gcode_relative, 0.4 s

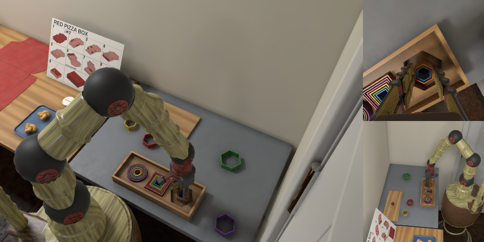R 312 -246 48, 0 0 -100, -63 -78 0, 39. Base. Camera -272 -452 1253, 59 21 -78, 34 -94 0

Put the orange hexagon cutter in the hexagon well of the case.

G91 G1 X0.1 Y0.2 Z-0.6 A0.0 B0.0 C0.0 S54.2
